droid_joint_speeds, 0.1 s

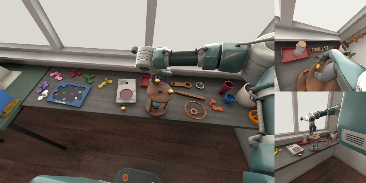R joints 99 18 -110 98 65 -94 127, 559 -22 199, 1 0 -100, 70 -71 0, 30, tips 15 24 124, 24 69 126, 6 69 126, -10 42 59, -22 39 54. Torso joints 708. Base. Camera 127 11 661, 59 11 -80, 18 -98 0

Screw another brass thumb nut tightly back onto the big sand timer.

[0.08, 0.58, -0.09, 0.51, -0.56, 1.14, -1.52, 0.68, 0.000, 0.000, 0.000, 0.000, 0.000, 0.000, 0.000, 0.000, 0.000, 0.000, 0.010, 0.026, 0.000, 0.000, 0.000, -0.001, 0.000, 0.000, 0.00]
